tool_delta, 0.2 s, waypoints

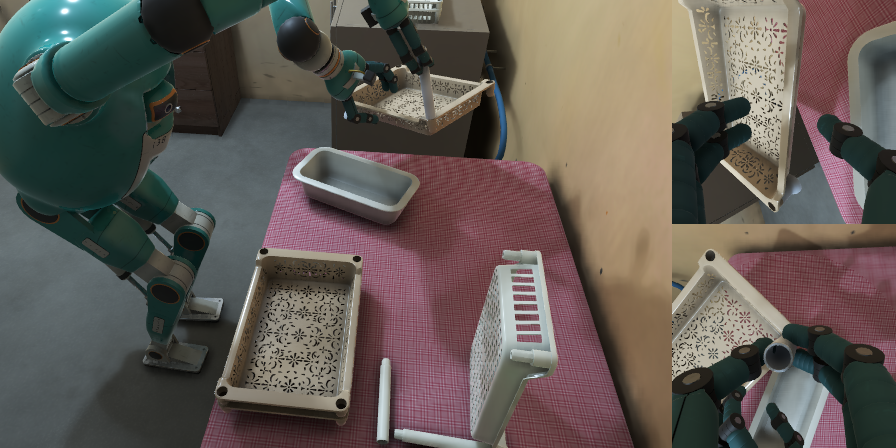R 153 394 847, 56 82 -4, -9 1 -100, 8, tips 0 -15 145, 12 7 145, -12 12 146. L 88 505 899, 65 68 33, -45 70 -56, 52, tips 0 35 146, 12 -34 147, -12 -34 147. Camera 1475, 0 68 73, 100 0 0

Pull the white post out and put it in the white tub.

R500500500500500500492t500529484i500484493m500474486 L507504549503506501485t500492500i500508500m500508500
